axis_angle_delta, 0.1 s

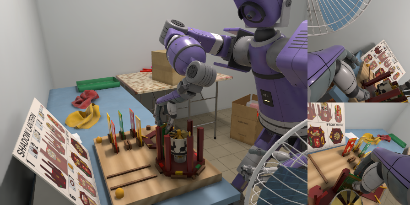R 497 -5 160, 14 -1 -99, 44 -90 7, 15, tips 15 32 124, 24 62 125, 7 62 125, -10 40 65. L 340 229 113, 57 -82 -7, -81 -57 11, 70, tips 15 -4 124, 21 -89 126, 4 -89 125, -12 -90 122. Base. Camera 777 644 486, -33 -89 -32, -93 37 -5

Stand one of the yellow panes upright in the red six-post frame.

right position: 0.0 0.0 0.5; gripper: 1.5; thumb: 0.0 -0.1 0.0; index: 0.0 0.0 0.0; middle: 0.0 -0.1 0.0; ring: 0.0 0.0 0.0
left gripper: 7.0; thumb: 0.0 0.0 0.0; index: 0.0 0.1 0.0; middle: 0.0 0.0 0.0; ring: 0.0 0.0 0.0
base: 0.0 0.0 0.0
